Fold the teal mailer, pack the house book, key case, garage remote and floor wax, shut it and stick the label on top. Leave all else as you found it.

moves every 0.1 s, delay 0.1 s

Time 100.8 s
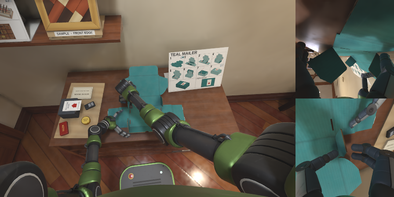C560 R464721371465593515406467490028t500477630i512522631m488522630e517638295 L461736338574564521473501596126t500594633i512406634m488407634e441656237

R501506499 L505499500
hold
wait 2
Rt500504500i500496500m500496500
Rt500505500i500495500m500495500
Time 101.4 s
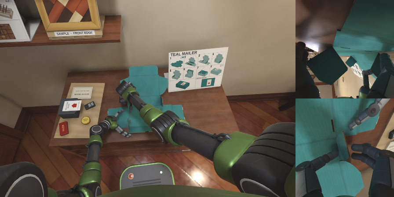C560 R464724371465593515406466490028t500477630i512522631m488522630e516637296 L463736338574564521473500596126t500594633i512406634m488407634e441656237

Rt500505500i500495500
Rt500505500i500495500m500495500
Rt500505500i500495500m500495500
Rt500505500i500495500m500495500
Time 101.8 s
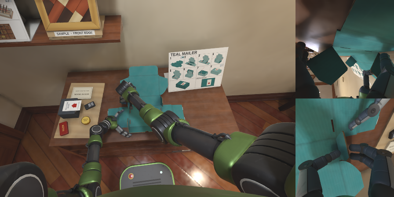C560 R464724371465593515406466490017t500483630i512517631m488517630e516637296 L463735338574564521473500596126t500594633i512406634m488407634e441656237

Rt500505500i500495500m500495500
Rt500505500i500495500m500495500
Rt500505500i500495500m500495500
Rt500505500i500495500m500495500
